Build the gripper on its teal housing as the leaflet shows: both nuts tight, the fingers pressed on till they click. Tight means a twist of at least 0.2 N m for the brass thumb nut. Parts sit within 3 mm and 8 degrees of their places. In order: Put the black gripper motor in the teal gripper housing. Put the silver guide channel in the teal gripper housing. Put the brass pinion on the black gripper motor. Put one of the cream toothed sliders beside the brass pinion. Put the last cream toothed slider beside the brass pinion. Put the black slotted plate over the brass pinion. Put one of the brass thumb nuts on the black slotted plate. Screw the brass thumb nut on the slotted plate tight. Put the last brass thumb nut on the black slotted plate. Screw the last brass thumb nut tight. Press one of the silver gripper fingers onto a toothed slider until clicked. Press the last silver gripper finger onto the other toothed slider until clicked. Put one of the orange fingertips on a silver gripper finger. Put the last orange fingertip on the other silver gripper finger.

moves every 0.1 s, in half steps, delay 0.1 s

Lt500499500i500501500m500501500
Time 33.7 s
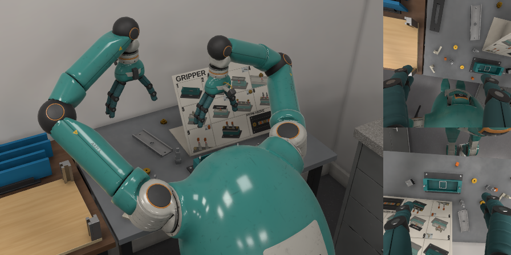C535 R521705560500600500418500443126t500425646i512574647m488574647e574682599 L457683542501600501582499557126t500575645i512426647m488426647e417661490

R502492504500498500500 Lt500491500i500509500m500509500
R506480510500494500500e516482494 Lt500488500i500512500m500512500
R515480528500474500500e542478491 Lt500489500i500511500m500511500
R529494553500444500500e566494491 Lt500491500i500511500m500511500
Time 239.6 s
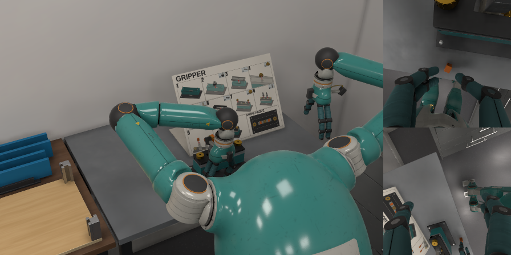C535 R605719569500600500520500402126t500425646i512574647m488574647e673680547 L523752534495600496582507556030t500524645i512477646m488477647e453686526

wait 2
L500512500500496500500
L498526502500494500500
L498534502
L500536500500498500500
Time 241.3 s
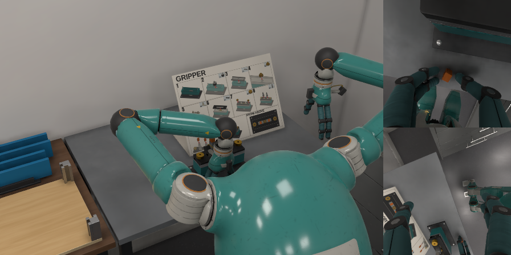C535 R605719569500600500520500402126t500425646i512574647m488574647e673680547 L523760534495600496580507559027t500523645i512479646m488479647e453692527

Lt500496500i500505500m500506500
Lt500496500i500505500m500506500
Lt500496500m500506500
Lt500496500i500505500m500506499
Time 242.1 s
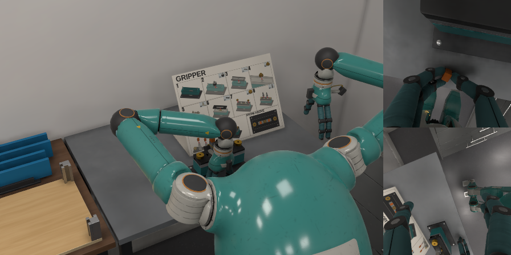C535 R605719569500600500520499402126t500425646i512574647m488574647e673680547 L523760534495600496580507559007t500514645i512488647m488492647e453692527

Lt500498499i500503499m500501499
Lt500493497i500506497m500503498
Lt500489496i500508497m500504497
Lt500492497i500506498m500503498
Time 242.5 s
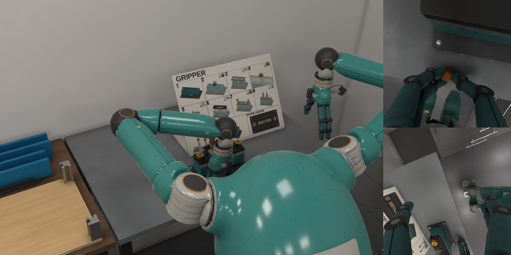C535 R605719569500600500520499402126t500425646i512574647m488574647e673680547 L523760534495600496580507559005t500513645i512489646m488493646e453692527

Li500507498m500503499
hold
Li500508497
Lt500493497m500504499
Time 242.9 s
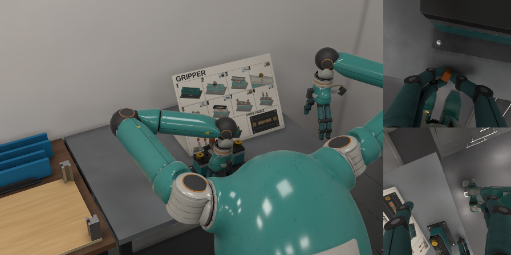C535 R605719569500600500520500402126t500425646i512574647m488574647e673680547 L523760534495600496580507559004t500512645i512489647m488494646e453692527

L500490500
L500474500t500492497i500509497
L500446500
L500416502502498500500m500504498e498442484
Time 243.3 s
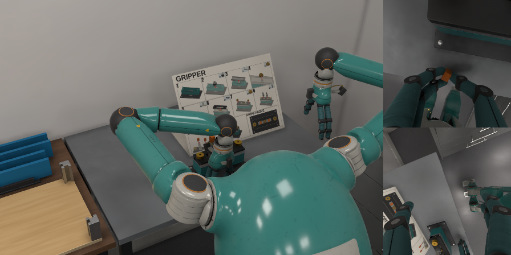C535 R605719569500600499520499402126t500425646i512574647m488574647e673680547 L523756534495600496580507559004t500512645i512489647m488494646e453691527

L502398512502488502500i500509496
L507394528504476504500t500491496
L515404552506470504500t500490496i500510496m500505498
L522422577506470504500m500504498
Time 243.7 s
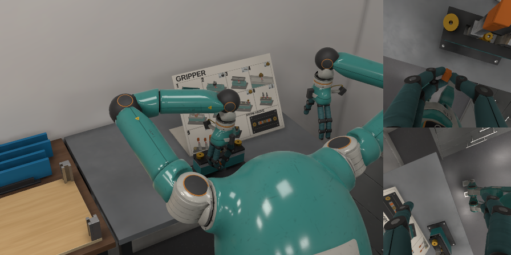C535 R605719569500600500520500402126t500425646i512574647m488574647e673681547 L524734538494600498573506569003t500512645i512489647m488495646e454678524

L526438593504476504500
L526448599
L524462591
L520482578
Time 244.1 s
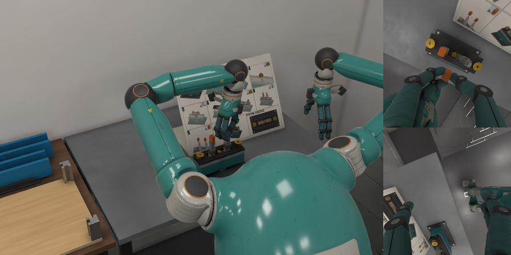C535 R605719569500600500520499402126t500425646i512574647m488574647e673681547 L530721558492600499562506578003t500512645i512489647m488495645e465671528

L513498554e536496515
L507508526e518496506
L504508506502500500500e504502502
L500506500
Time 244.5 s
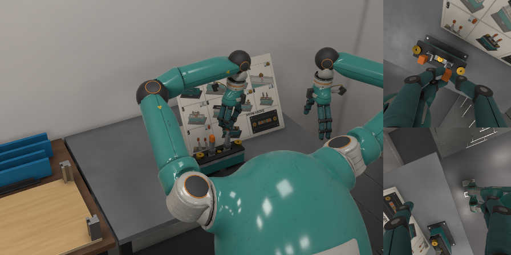C535 R605719569500600499520499402126t500425646i512574647m488574647e673680547 L532720568492600499562506578003t500512645i512489647m488495645e473671531

hold
hold
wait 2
L500502500
L500506500498498498500
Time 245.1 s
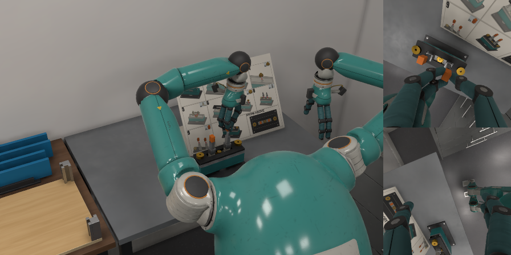C535 R605719569500600500520500402126t500425646i512574647m488574647e673681547 L532721568492600499562506578003t500512645i512489647m488495645e473671531

L502510498498496498500i500511495m500503499
L500510498
L500510500
L500510502
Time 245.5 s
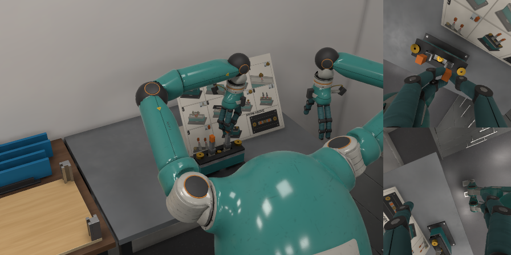C535 R605719569500600500520500402126t500425646i512574647m488574647e673681547 L532723567493600498561506579003t500512645i512489647m488495646e473672532

L500510500
L500500500
hold
hold
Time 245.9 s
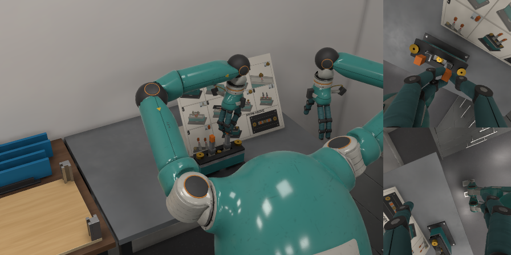C535 R605719569500600499520499402126t500425646i512574647m488574647e673681547 L532723568493600498561506579003t500512645i512489646m488495646e472673532

hold
hold
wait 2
L500500500498500500500
L502500500
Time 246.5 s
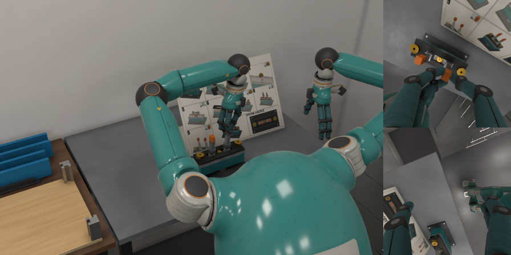C535 R605719569500600500520500402126t500425646i512574647m488574647e673681547 L532723568493600498561506579003t500512645i512489646m488495646e472673532

L502504500
L500506500
L500508500500500498500
L500510500
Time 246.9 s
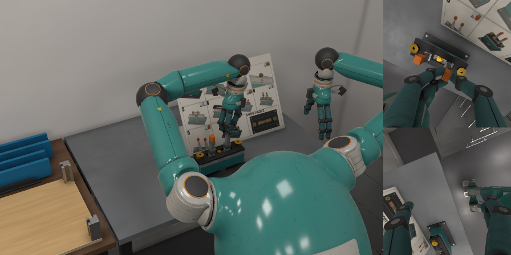C535 R605719569500600500520500402126t500425646i512574647m488574647e673681547 L533724568493600497561506579003t500512645i512489646m488495646e473673532

L500510500
L500508500
L500508500
L500508500
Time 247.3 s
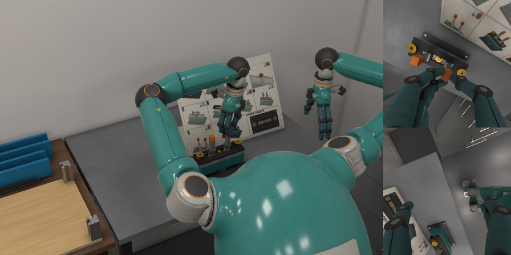C535 R605719569500600500520499402126t500425646i512574647m488574647e673681547 L533726568494600497561506579003t500512645i512489646m488495646e472674532

L500506498
hold
L500502500
hold
Lt500492497i500510496
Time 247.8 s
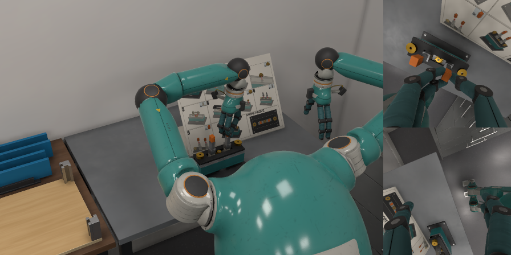C535 R605719569500600500520500402126t500425646i512574647m488574647e673681547 L533727567494600497561506579003t500512645i512489646m488495646e472675532

Lt500497499i500504499m500501500
Lt500501500i500499500m500499500
Lt500502500i500498500m500498500
Lt500503500i500497500m500497500
Lt500504500i500496500m500495500
Lt500508500i500492500m500487500
Lt500506500i500494500m500488501
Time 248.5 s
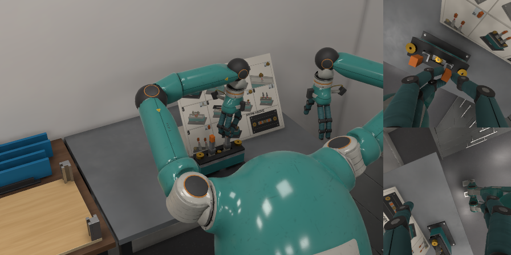C535 R605719569500600499520499402126t500425646i512574647m488574647e673681547 L533727567494600497561506579011t500516645i512485647m488491646e472675532

Lm500491501
hold
hold
hold
L500482496t500507500i500493500m500493500
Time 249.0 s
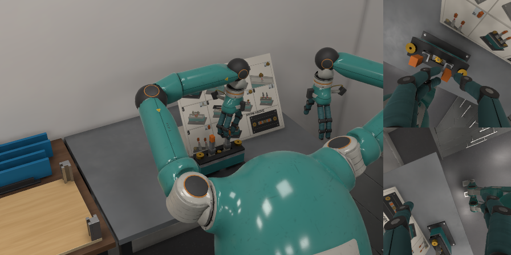C535 R605719569500600500520500402126t500425646i512574647m488574647e673681547 L533727567494600497561506579024t500521645i512480647m488481647e472675532

L502462492t500515500i500485500m500484500
L506432484t500517500i500483500m500482500
L508410480
L508410480
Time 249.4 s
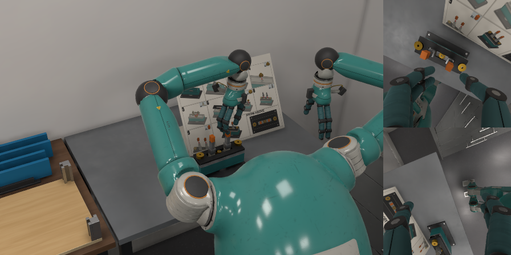C535 R605719569500600499520499402126t500425646i512574647m488574647e673681547 L534716565494600497561506579052t500535645i512467647m488466647e473671531

L508428482
L506454488
L502478496
hold
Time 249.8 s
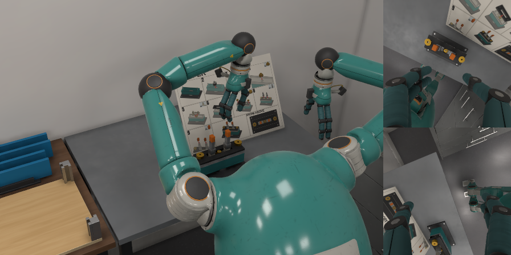C535 R605719569500600500520500402126t500425646i512574647m488574647e673681547 L535702562494600497561506579059t500539645i512463647m488462647e475663528

L500498500
hold
hold
hold
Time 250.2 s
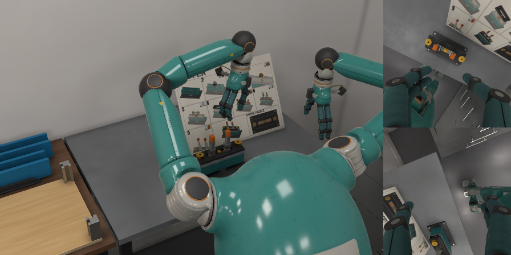C535 R605719569500600500520499402126t500425646i512574647m488574647e673681547 L535702562494600497561506579059t500539645i512463647m488462647e476663528

hold
hold
hold
hold
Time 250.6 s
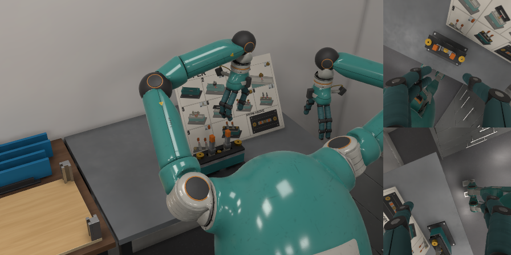C535 R605719569500600500520499402126t500425646i512574647m488574647e673681547 L535702562494600497561506579059t500539645i512463647m488462647e476663528

done
